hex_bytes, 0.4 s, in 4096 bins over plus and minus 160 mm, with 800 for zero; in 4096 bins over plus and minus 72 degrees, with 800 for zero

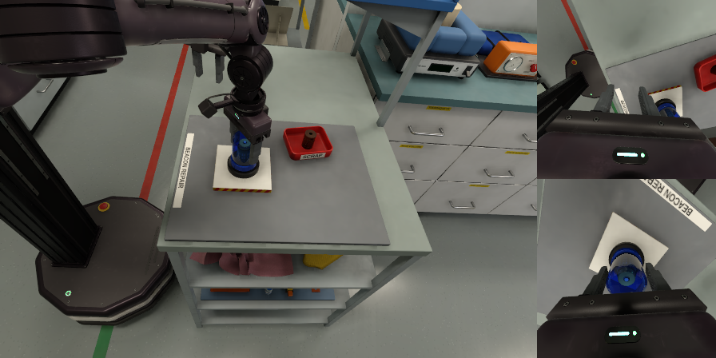R 0 497 472, -1 100 0, -60 0 80, 67. L -100 423 645, 0 100 0, 94 0 -35, 44. Base. Camera 1436, 9 79 61, 99 -11 0

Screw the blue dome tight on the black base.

7FE7F97FE803803580633800800800800800800997800800800
